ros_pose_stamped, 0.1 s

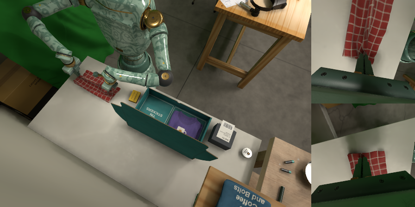R 450 -146 836, -1 -1 -100, -100 2 1, 2. L 440 108 853, 0 -26 -97, -100 0 0, 2. Base. Camera 792 599 1864, -36 -17 -92, -46 89 2
right_pose: {position: {x: 0.4501, y: -0.1459, z: 0.8360}, orientation: {x: 0.701, y: -0.713, z: 0.002, w: 0.006}}
right_gripper: {position: 0.0020}
left_pose: {position: {x: 0.4405, y: 0.1079, z: 0.8530}, orientation: {x: 0.700, y: -0.701, z: 0.094, w: 0.092}}
left_gripper: {position: 0.0017}
base: {forward: 0.0000, left: 0.0000, turn_left: 0.000}

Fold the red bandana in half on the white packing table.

right_pose: {position: {x: 0.4488, y: -0.1461, z: 0.8352}, orientation: {x: 0.701, y: -0.714, z: 0.002, w: 0.006}}
right_gripper: {position: 0.0018}
left_pose: {position: {x: 0.4391, y: 0.1079, z: 0.8521}, orientation: {x: 0.700, y: -0.702, z: 0.094, w: 0.091}}
left_gripper: {position: 0.0000}
